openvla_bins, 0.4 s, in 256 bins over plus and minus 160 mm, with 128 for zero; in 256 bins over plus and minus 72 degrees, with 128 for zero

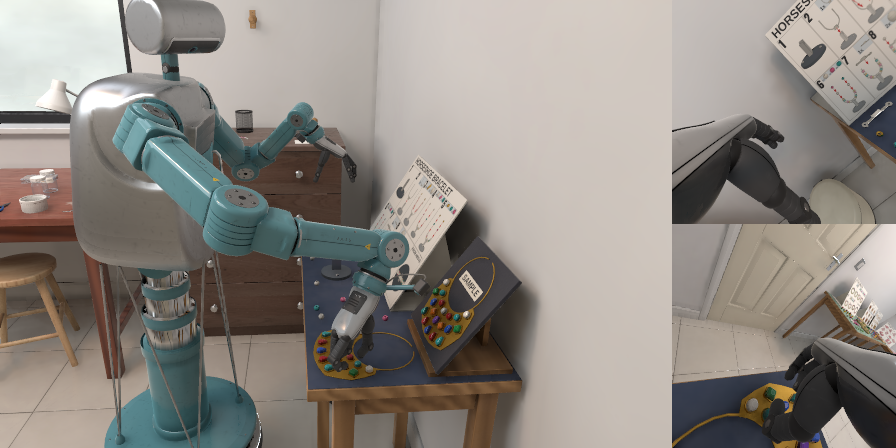R 29 256 888, -1 93 36, -68 25 -68, 19, tips 17 23 106, 17 70 108, 6 43 74. L -5 -145 1547, -1 93 36, -100 2 -8, 96, tips 15 12 123, 21 -106 124, 4 -106 125. Base. Camera 581, 2 -93 -36

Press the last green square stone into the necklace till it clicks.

114 73 121 128 128 128 47 128 128 128 128 128 128 128 128 128 128 128 128 128 128 128 255 128 128 128 128 128 128 128 128 128 128 128 128
